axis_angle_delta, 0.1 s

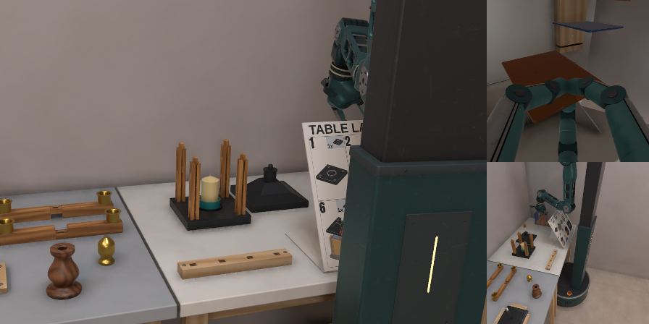R 341 -109 964, 3 -58 -82, -37 -76 53, 1, tips 0 -8 152, 6 3 152, -10 6 153. Base. Camera -1012 539 1350, 92 -24 -31, -23 -97 5

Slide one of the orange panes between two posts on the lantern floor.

position: -0.1 5.4 1.2; rotation: 0.99 0.11 -0.06 0.3; gripper: 0.0; thumb: 0.0 0.8 -0.5; index: -1.0 -0.6 -0.7; middle: 1.4 -0.8 -0.9
base: 0.0 0.0 0.0
